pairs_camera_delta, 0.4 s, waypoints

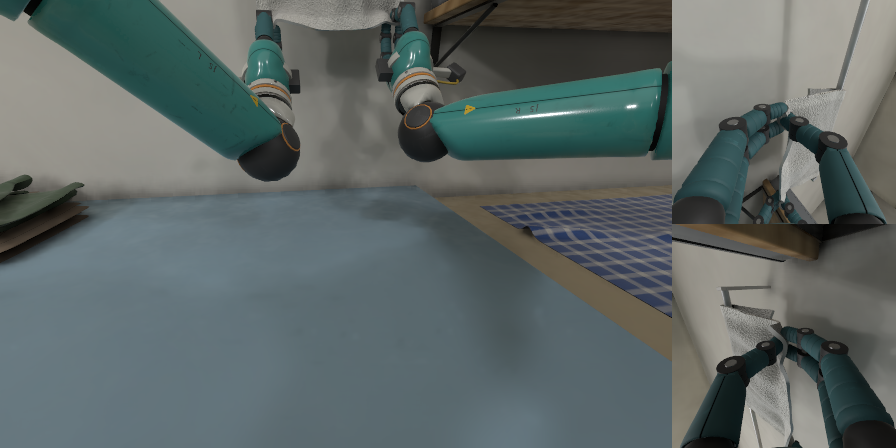R 94 -321 497, -9 -88 46, -9 47 88, 0, tips 0 -6 146, 12 4 147, -12 5 147. L -102 -290 466, -11 -88 47, 8 -47 -88, 0, tips 0 3 146, 12 -5 147, -12 -6 147. Base. Head -8 23. Camera 980, 0 -92 -39

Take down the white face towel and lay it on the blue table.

R: position x=-5 y=-3 z=-103 rotation rx=-25.2 ry=+1.1 rz=-3.5 thumb thumb_x=+0 thumb_y=+30 thumb_z=-19 index index_x=+0 index_y=-24 index_z=-14 middle middle_x=+0 middle_y=-24 middle_z=-14 | L: position x=-1 y=-14 z=-100 rotation rx=-25.3 ry=+1.8 rz=-3.0 thumb thumb_x=+0 thumb_y=-31 thumb_z=-21 index index_x=+0 index_y=+24 index_z=-14 middle middle_x=+0 middle_y=+24 middle_z=-13 | base forward=+0 left=+0 turn_left=+0.0
